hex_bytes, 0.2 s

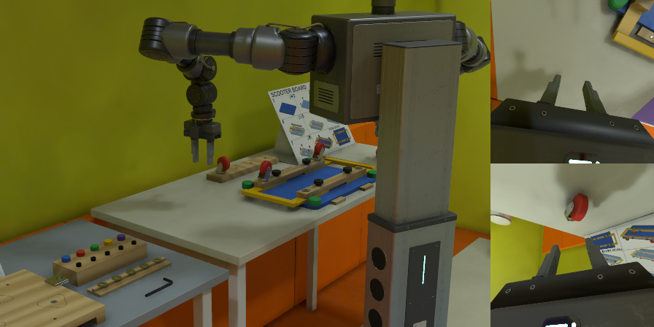R 534 619 2599, -5 66 75, -97 15 -20, 49. L -135 585 2088, -1 100 0, 86 1 -51, 43. Base. Camera 727, 0 28 96, 100 0 0

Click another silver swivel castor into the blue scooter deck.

7BD8108389E080EAEE8E28008008008008008009C7800800800
